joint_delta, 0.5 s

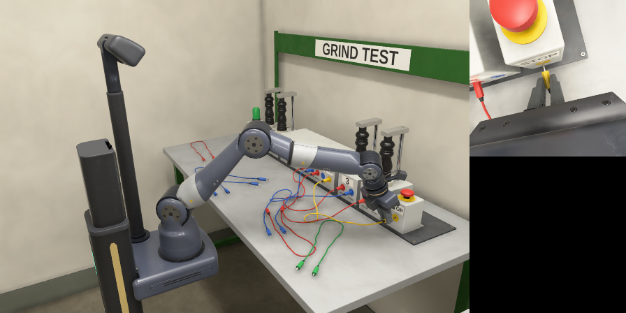R joints 36 54 44 16 63 -41, 641 -356 910, 41 1 -91, 0 -100 -1, 11. Torso joints 395. Base. Camera -241 -1162 1581, 38 85 -37, 90 -43 -5

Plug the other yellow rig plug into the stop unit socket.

R488534437493524521489 B500500500
